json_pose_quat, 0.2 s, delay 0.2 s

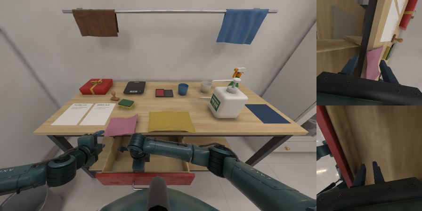R 352 84 645, 3 1 -100, 100 1 3, 20. L 414 271 779, 84 0 -54, 54 -1 84, 59. Base. Head 0 38. Camera 116 0 1217, 79 0 -62, 0 -100 0
{"right": {"position": [0.352, 0.084, 0.645], "rotation": [0.008, 0.704, 0.710, 0.016], "gripper": 0.020}, "left": {"position": [0.414, 0.271, 0.779], "rotation": [0.338, 0.621, 0.619, 0.342], "gripper": 0.059}, "base": [0.000, 0.000, 0.000], "head": [-0.001, 0.663]}

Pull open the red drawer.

{"right": {"position": [0.343, 0.084, 0.645]}}
